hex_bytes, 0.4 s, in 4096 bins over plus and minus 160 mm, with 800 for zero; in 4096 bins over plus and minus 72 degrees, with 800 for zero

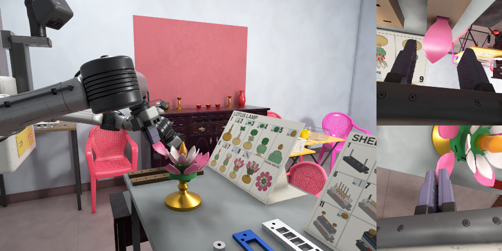R -119 189 797, 38 92 -2, 78 -33 -54, 4. L -22 325 1075, 58 78 25, -39 -1 92, 59. Base. Camera 1178, 0 17 98, 100 0 0

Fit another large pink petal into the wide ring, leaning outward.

79D88F94D7C6800741FFF8008008008008008005FA800800800
